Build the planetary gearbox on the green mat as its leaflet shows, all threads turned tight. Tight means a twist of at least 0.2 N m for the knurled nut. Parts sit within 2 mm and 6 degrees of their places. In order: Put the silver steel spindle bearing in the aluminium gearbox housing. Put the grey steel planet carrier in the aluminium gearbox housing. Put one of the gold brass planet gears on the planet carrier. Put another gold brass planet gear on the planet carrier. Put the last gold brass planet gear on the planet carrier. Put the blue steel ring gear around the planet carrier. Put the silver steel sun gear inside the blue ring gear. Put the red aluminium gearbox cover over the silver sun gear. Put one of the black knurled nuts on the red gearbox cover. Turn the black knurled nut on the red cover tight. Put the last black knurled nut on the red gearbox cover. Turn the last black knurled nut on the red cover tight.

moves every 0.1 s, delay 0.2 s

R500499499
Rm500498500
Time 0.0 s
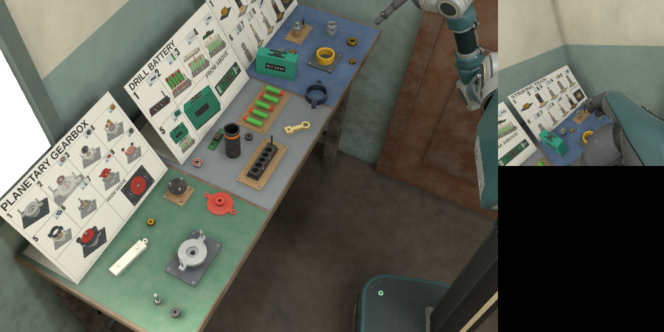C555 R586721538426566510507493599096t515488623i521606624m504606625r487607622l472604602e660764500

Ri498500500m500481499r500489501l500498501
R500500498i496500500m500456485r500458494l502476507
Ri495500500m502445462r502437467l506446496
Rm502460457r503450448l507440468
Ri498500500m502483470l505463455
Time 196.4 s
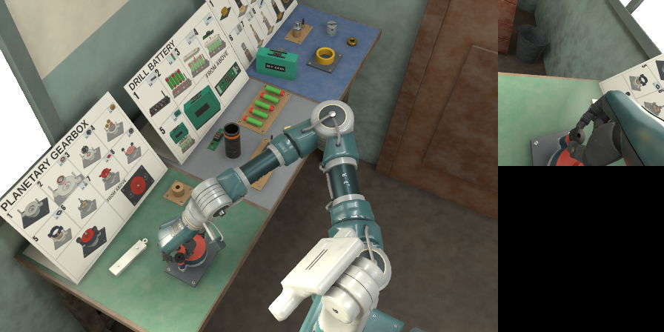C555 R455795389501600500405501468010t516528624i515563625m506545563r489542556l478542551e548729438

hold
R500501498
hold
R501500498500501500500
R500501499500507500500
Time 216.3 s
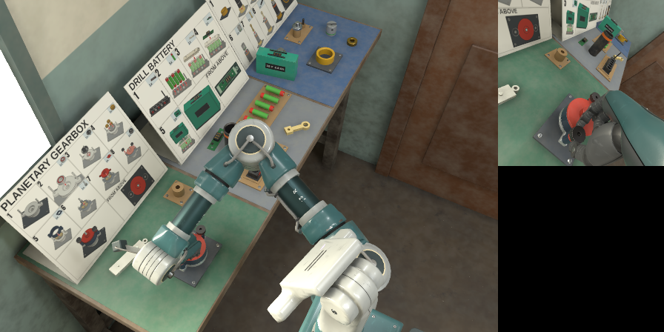C555 R455797389499600501545500590010t515529624i516564625m506545563r490542556l478541551e502719417

R500499498499553500500
R500499498499553500500
R500500499499552500500
R500500498499552500500e513508512
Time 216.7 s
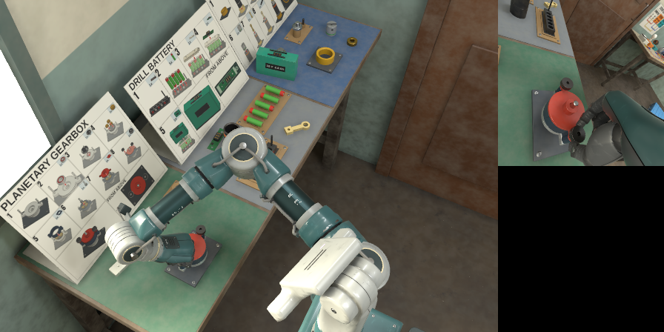C555 R455797389500600500595500531010t515529624i516564625m506545563r490542556l478541551e499725416

R501499499500552501500t503513497i501486496m500501499r499501499
R501499499500552500500t502508498i500491497l500501499
R500500499499553500500i500492498r500501500
R500500499499553500500t502510497i501491497e533500520
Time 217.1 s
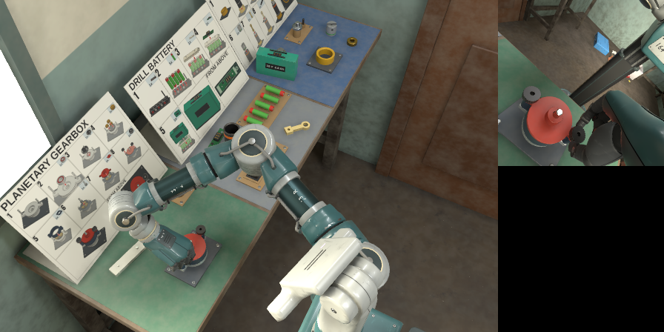C555 R456797389500600500590500456011t515529624i516564625m506545563r490543556l478541551e504729421

R501499499500552501500t501508498i501492498
R501499499500552501500l500500501
R501499499500552500500t501510498i501490498
R501500499499552500500t502512497i502488497
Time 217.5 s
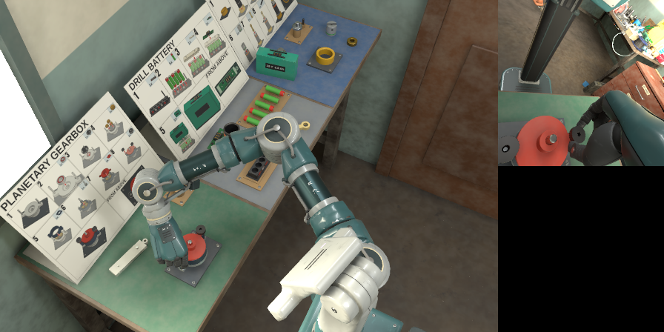C555 R455798389500600500532500405011t516528624i515564625m506546562r490543556l478542550e517729429

R500500499500553501500t503513496i502486496
R501499499500550501500t503515496i503485495e537483505
R501499498500543501500t503516495i503483494
R500500498500537501500
